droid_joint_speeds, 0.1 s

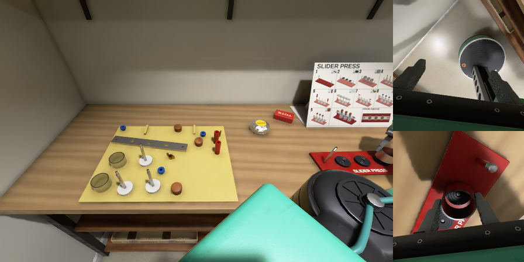R joints 93 134 -92 79 -92 89 -148, -2 -870 62, 0 -1 -100, -100 -5 0, 56. L joints 6 122 23 126 133 -93 42, 349 351 329, 0 1 -100, 0 -100 -1, 110. Torso joints 609. Base. Head -37 42. Camera 117 -52 528, 60 -45 -66, -61 -80 0

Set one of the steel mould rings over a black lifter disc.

[0.03, 0.00, -0.08, 0.01, -0.01, -0.06, 0.01, 0.59, 0.00, 0.00, 0.00, 0.00, 0.00, 0.00, 0.00, 0.00, 0.000, 0.000, 0.000, 0.00, 0.00, 0.00]
